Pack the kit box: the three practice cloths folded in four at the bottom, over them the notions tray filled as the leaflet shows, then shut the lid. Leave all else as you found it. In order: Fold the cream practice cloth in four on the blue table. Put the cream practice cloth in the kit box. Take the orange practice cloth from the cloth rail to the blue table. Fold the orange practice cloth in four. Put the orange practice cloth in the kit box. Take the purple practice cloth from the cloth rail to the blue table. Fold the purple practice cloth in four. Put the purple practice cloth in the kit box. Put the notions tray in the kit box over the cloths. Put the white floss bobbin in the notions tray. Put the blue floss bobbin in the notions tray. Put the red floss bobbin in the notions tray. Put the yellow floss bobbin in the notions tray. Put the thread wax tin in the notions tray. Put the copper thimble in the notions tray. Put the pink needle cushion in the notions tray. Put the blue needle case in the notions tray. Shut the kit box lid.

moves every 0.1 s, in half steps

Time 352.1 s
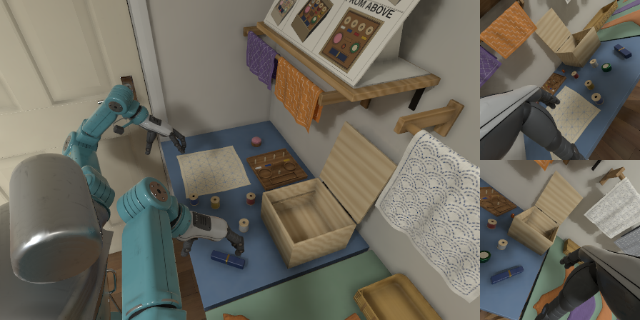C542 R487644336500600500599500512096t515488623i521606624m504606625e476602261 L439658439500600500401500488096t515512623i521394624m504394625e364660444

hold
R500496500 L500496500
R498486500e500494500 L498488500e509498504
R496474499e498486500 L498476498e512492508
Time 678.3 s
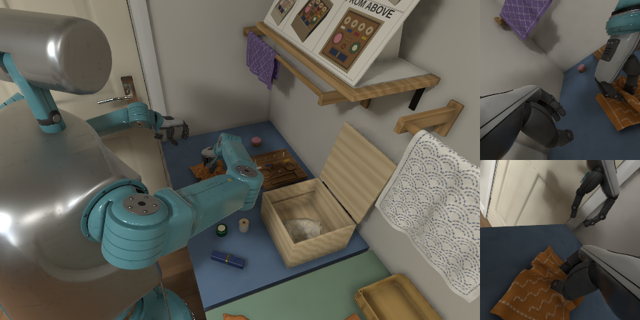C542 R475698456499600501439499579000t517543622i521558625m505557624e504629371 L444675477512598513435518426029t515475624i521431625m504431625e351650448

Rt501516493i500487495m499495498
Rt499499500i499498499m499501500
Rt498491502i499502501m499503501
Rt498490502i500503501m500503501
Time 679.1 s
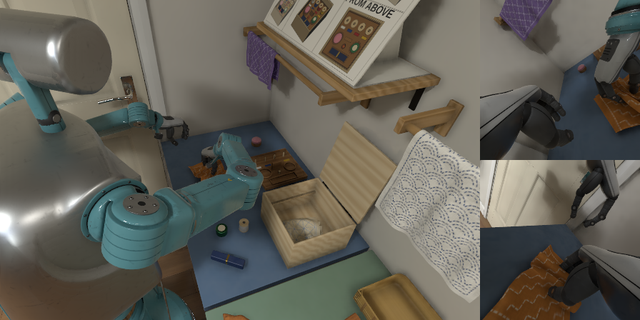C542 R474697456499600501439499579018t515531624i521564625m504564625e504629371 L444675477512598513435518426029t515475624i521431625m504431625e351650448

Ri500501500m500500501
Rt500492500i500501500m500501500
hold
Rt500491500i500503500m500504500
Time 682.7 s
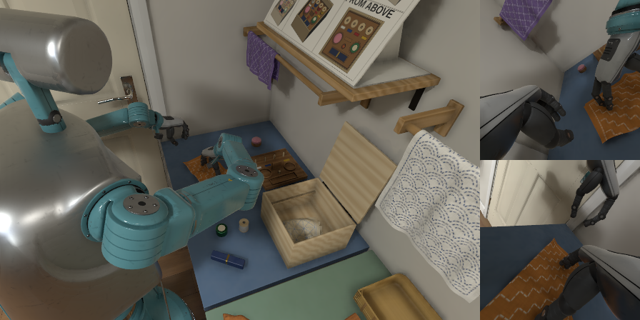C542 R475697456499600501439499579096t516488623i521603625m504606625e504629371 L444675477512598513435518426029t515475624i521431625m504431625e351650448

R500484500t500501501m500499500
R500480500i500501500
R500478500
R500482500i500502499
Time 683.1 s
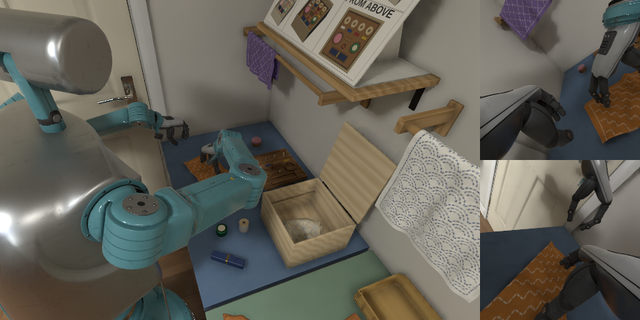C542 R475693456499600501439499579096t516489624i521603625m504605625e506627371 L444675477512598513435518426029t515475624i521431625m504431625e351650448

R500492500
hold
hold
R498500498t499501500i500499500m500498500
R495500495t499505501i500495501m500497500
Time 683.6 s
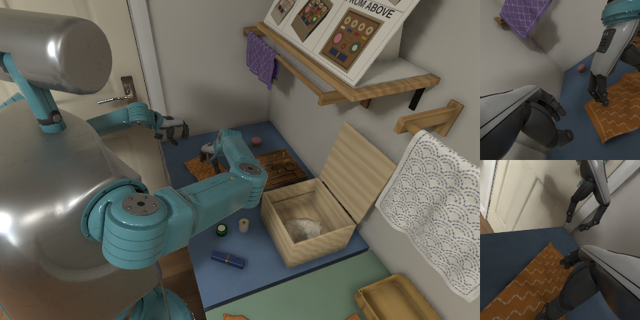C542 R475693456499600501439499579096t516490624i521604625m504604625e506627371 L444675477512598513435518426029t515475624i521431625m504431625e351650448

R492500491t500506501i500495501m500498500
R489500488t500514503i500490502m500496501
R487500488t500504500i500495500m500495500
R489500488t500501499i500497499m500492500
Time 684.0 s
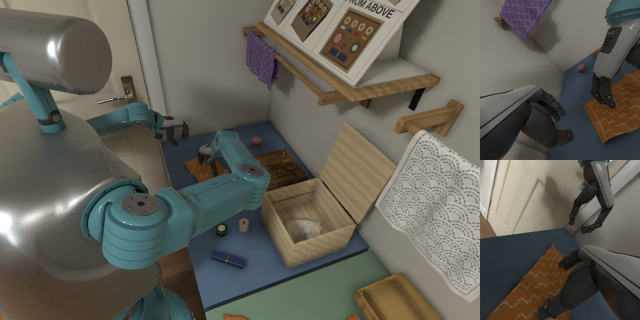C542 R473693454499600501439499579081t515501626i521594626m504599626e508627369 L444675477512598513435518426029t515475624i521431625m504431625e351650448

R489500488i500499499m500496499
R489500488t500503499i500496500m500494500
R487500488i500494500m500495500
R487500488t500507500i500492500m500492500
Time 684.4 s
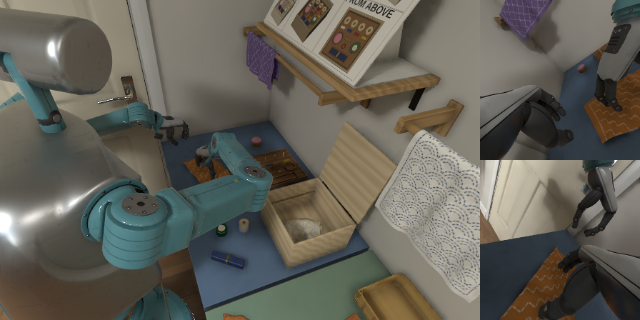C542 R470693451499600501439499579074t515502624i521590625m504592625e509627368 L444675477512598513435518426029t515475624i521431625m504431625e351650448

R487500488500500498500t500510500i500489500m500489500
R489500488t500512500i500493500m500488500
R490502490t500511500i500495500m500489500e504492499
R490506492t500504500i500495500m500495500
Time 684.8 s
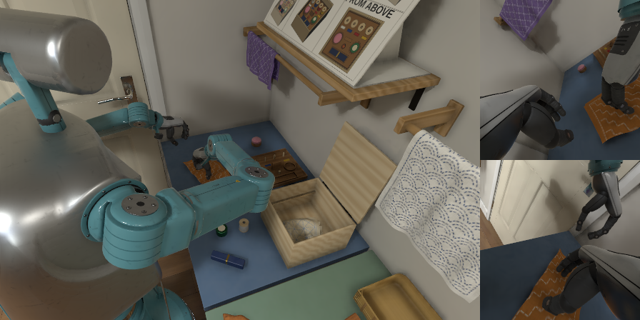C542 R468693449500600501439499579050t515514624i521580625m504578625e510626367 L444675477512598513435518426029t515475624i521431625m504431625e351650448

R493510495t500503500i500495500m500497500
R495514497i500498500
R498512498t500512498i500493499m500495499
R500510498t500501500i500499500m499500500
